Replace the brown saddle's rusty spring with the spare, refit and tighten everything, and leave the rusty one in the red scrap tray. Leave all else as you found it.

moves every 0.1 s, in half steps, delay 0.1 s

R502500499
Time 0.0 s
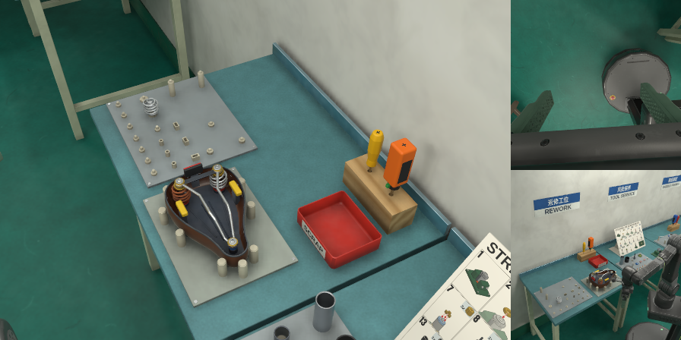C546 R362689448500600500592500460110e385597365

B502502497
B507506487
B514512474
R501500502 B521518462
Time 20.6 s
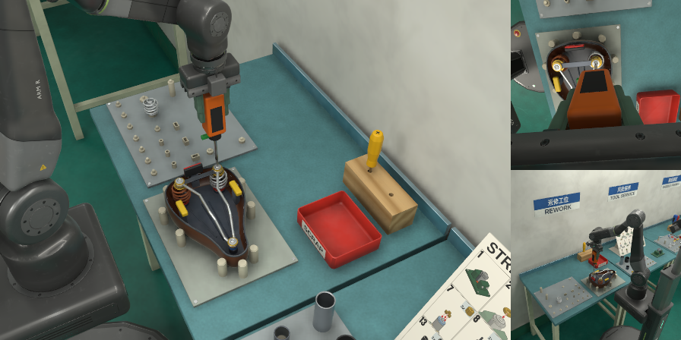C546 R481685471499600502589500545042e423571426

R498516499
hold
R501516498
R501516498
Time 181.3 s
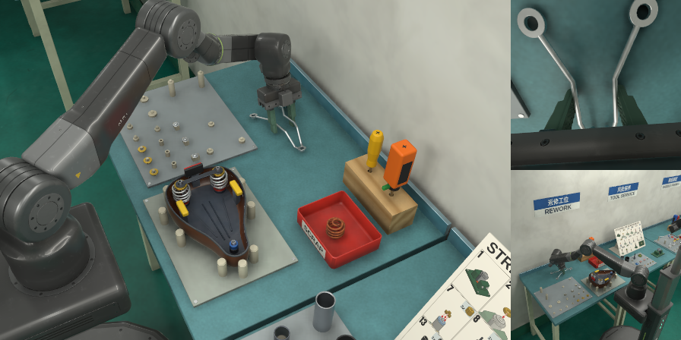C546 R521751535512597479587500549048e460645491

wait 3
R498486499
R498474499
R499466497
R499466497
R501476498
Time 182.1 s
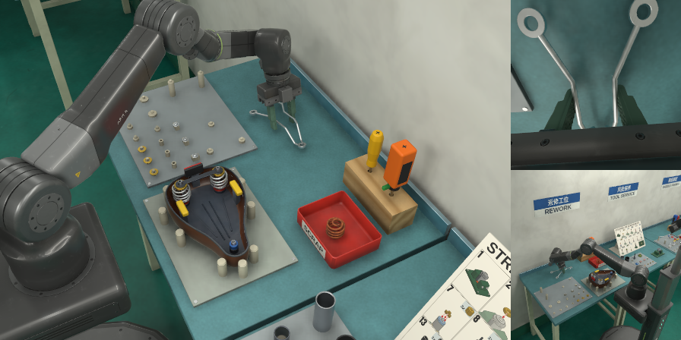C546 R521747535512597479587500549048e459642491

hold
hold
hold
R499480497
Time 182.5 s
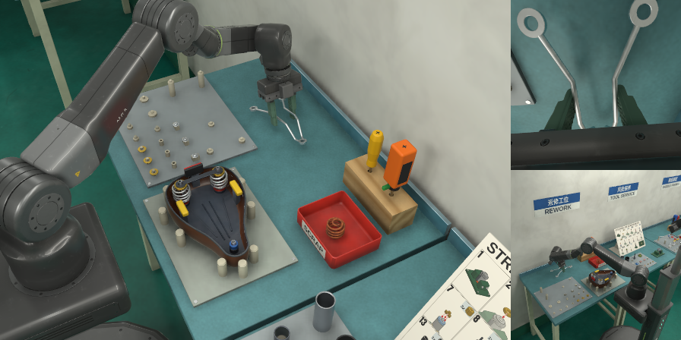C546 R521744536512597479587500549048e459640490

R498458496
R493430491
R486410485502500501500
R475402471503500502500
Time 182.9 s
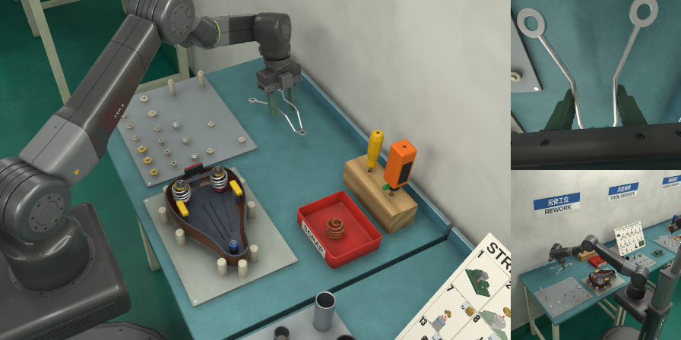C546 R520734535512597479587500549048e458635488

R463408457505500503500
R448426442505502503500
R438446431505502503500
R431468424507502504500
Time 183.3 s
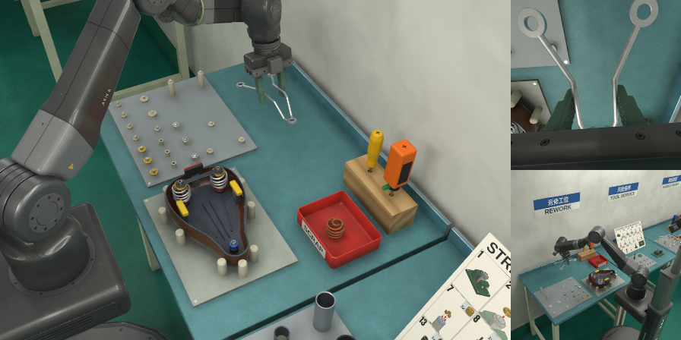C546 R511716525510598483588499548048e452613479

R427482420509502505500
R426492417508500507500
R426496417506500506500
R428498418507502504500
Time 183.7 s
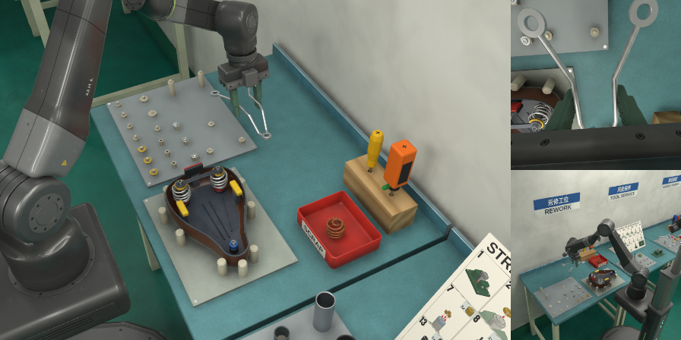C546 R496713508506599489588500548048e443596466

R425498419509502505500
R426498417509500505500
R428498418507500504500
R428498421507502504500
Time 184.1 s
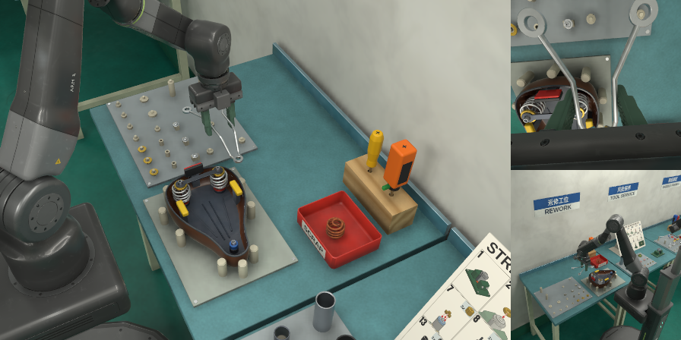C546 R480713490503600495588499547048e435585455

R431498424506502506500
R445498440504500505500
R464498458503500502500
R483498478
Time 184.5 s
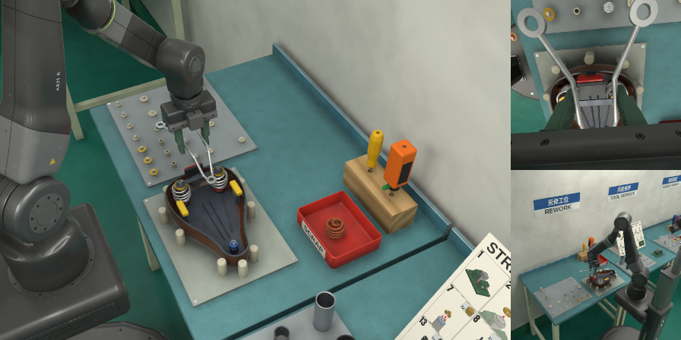C546 R467713476500600500589500546048e428577444

hold
hold
R500500500
hold
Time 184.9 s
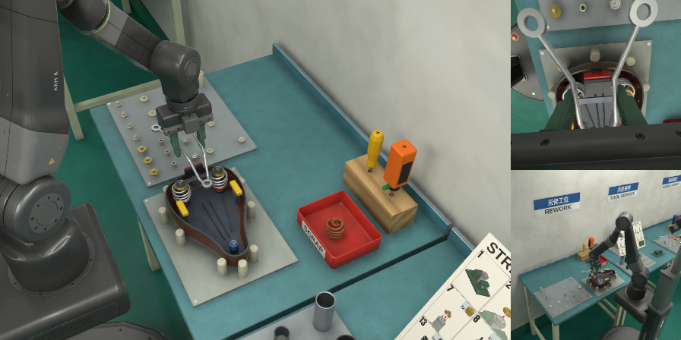C546 R466713474500600500589500546048e427576442

hold
hold
hold
R500500500
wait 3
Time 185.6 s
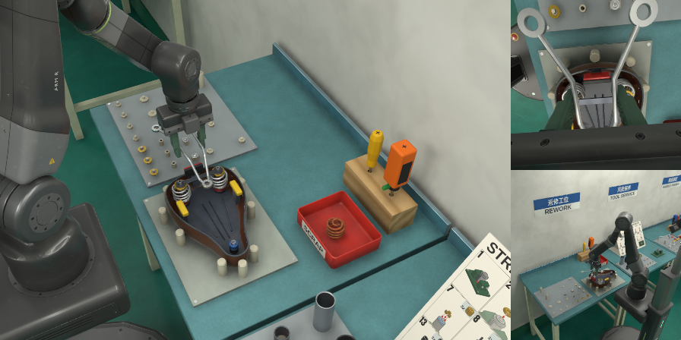C546 R466713475500600500589500546048e427577443

R506498485
R513498470
R525498450502500501500
R534500434
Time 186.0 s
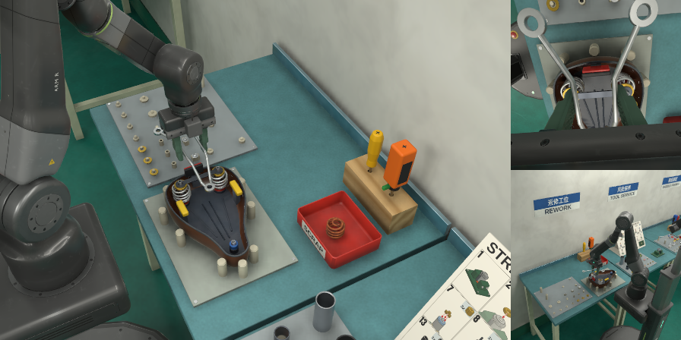C546 R468713471500600500589500546048e428576442

R541504422
R542512418
R537528425
R532544438
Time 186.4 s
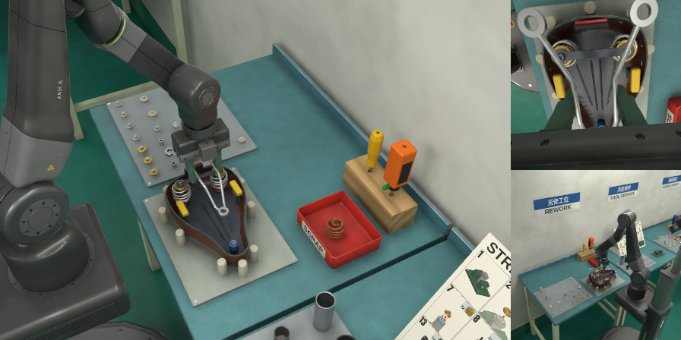C546 R477716454500600501589500546048e434576436

R522552459
R509550480
R501536494
R498520499
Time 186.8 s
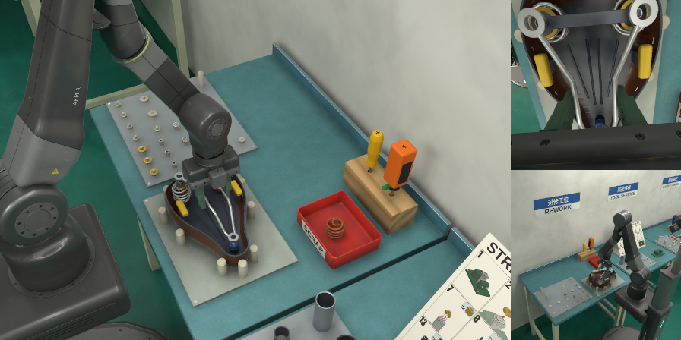C546 R481727447500600500589500546048e446581439

R497508501
R496502502
R499500502
hold
